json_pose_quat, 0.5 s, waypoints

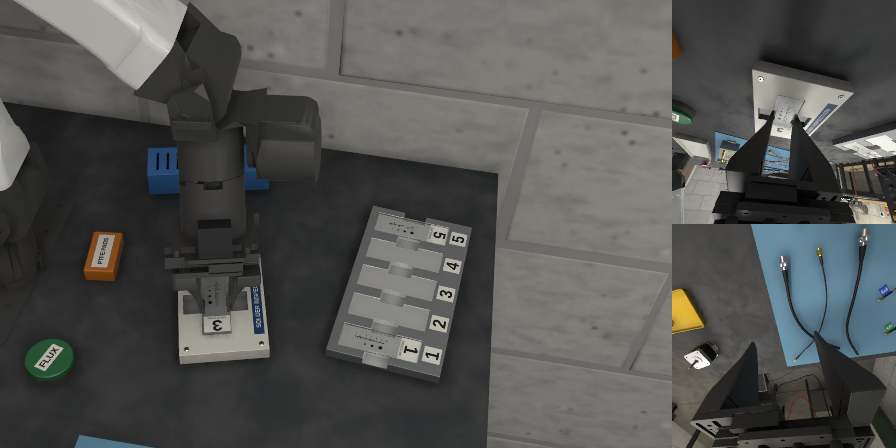R 398 -295 116, -7 -1 -100, 0 100 -1, 75. L 280 285 21, 9 -39 -92, 96 29 -2, 25. Camera 443 -246 711, -7 69 -73, 99 15 5
{"right": {"position": [0.398, -0.295, 0.116], "rotation": [0.036, -0.001, -0.999, 0.004], "gripper": 0.075}, "left": {"position": [0.280, 0.285, 0.021], "rotation": [0.157, 0.582, 0.787, -0.132], "gripper": 0.025}}

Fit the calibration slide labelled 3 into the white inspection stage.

{"left": {"position": [0.279, 0.285, 0.022], "rotation": [0.156, 0.582, 0.787, -0.132], "gripper": 0.040}}
